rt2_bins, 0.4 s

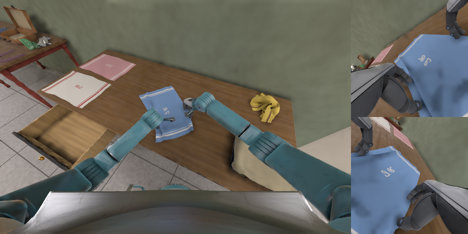R 565 -77 824, 1 0 -100, 93 36 1, 52, tips 15 14 124, 21 80 125, 4 80 125. L 490 115 823, 1 0 -100, -93 -36 -1, 52, tips 15 -13 125, 21 -80 125, 4 -81 125. Base. Head 0 55. Camera 124 0 1400, 57 0 -82, 0 -100 0

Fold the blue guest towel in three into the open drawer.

0 128 128 123 128 128 128 119 128 128 128 128 128 128 128 128 128 128 128 124 128 128 128 115 128 128 128 128 128 128 128 128 128 128 128 128 128 128
